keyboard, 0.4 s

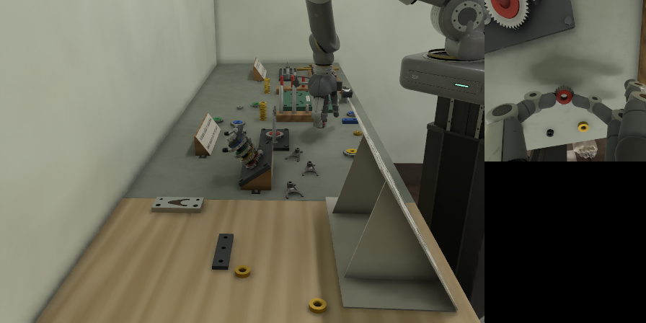R 259 505 1542, 0 100 0, 37 0 93, 26, tips 0 -27 158, 30 111 168, 0 21 160, -30 114 165. Base. Camera 552, -1 38 92, 100 3 0

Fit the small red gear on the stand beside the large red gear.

> a45 r44 s22 e15 x15 thumb 0 2 -1 index 0 -8 5 middle 0 -3 -1 ring 0 -10 6
